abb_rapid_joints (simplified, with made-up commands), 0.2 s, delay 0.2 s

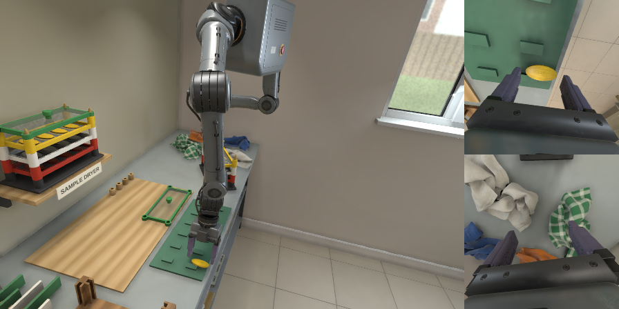R joints -13 2 -7 104 41 -91 1, 339 -260 982, 0 0 -100, 57 82 0, 94. L joints -53 53 -38 83 12 -27 161, -118 485 845, -4 22 -97, -97 -22 -1, 73. Torso joints 714. Base. Camera -461 1052 1546, 39 -81 -43, -87 -48 11
T_ROB_R: MoveAbsJ [-13.1,1.9,-7.2,103.7,41.1,-90.6,1.2], v10, fine, tool0;
T_ROB_R: g_MoveTo 94.0;
T_ROB_L: MoveAbsJ [-52.6,52.9,-38.0,83.3,11.6,-26.9,160.9], v10, fine, tool0;
T_ROB_L: g_MoveTo 73.1;
Set_torso [713.7];
Set_base [0.0,0.0,0.0];

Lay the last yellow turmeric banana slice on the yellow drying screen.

T_ROB_L: MoveAbsJ [-51.3,51.8,-37.6,82.0,9.6,-27.8,161.4], v30, fine, tool0;
Set_base [0.1,-0.1,0.0];
